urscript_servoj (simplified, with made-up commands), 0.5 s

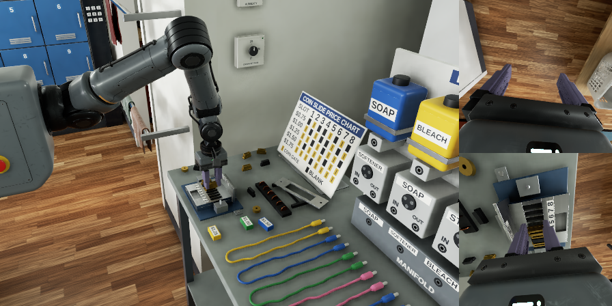R joints 41 135 -97 124 -36 6 77, 48 -599 71, 0 0 -100, -4 100 0, 31. L joints 33 -12 -12 74 -10 -109 27, 579 58 34, 0 0 -100, 0 100 0, 94. Torso joints 555. Base. Camera -916 -289 786, 80 -31 -51, -37 -93 -1
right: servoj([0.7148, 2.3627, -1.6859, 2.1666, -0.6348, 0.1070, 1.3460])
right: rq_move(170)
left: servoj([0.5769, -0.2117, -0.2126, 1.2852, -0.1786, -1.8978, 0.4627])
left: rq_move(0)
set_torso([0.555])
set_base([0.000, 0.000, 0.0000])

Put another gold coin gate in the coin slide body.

right: servoj([0.7218, 2.3370, -1.7119, 2.1516, -0.6187, 0.0904, 1.3507])
right: rq_move(255)
set_base([0.000, 0.000, 0.0003])
